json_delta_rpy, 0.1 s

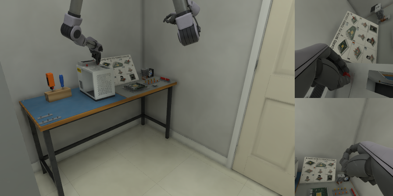R 418 -140 1331, 13 60 -79, 75 46 47, 0, tips 33 78 95, 26 110 121, 5 40 64, -11 38 58, -27 36 55. L 419 469 1026, 8 16 -98, -96 -25 -12, 5, tips 14 -37 124, 21 -58 126, 5 -56 126, -12 -42 56, -28 -39 51. Base. Camera -925 -478 1353, 87 31 -38, 34 -94 1

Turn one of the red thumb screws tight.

{"left": {"rotation": {"roll": 0.6, "pitch": 1.2, "yaw": -8.9}, "grip": 0.00}}
